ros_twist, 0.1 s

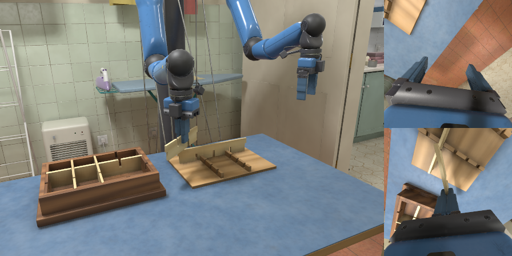R 464 -336 946, -1 0 -100, 89 45 -1, 5. L 575 111 1037, 0 0 -100, -28 96 0, 94. Camera 1163 -796 1252, -77 55 -31, 59 81 -3

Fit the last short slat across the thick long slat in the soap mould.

right_twist: {linear: {x: -0.056, y: -0.138, z: 0.002}, angular: {x: 0.00, y: 0.01, z: 0.73}}
right_gripper: {position: 0.000}
left_twist: {linear: {x: 0.000, y: 0.000, z: 0.000}, angular: {x: 0.00, y: 0.00, z: 0.00}}
left_gripper: {position: 0.094}
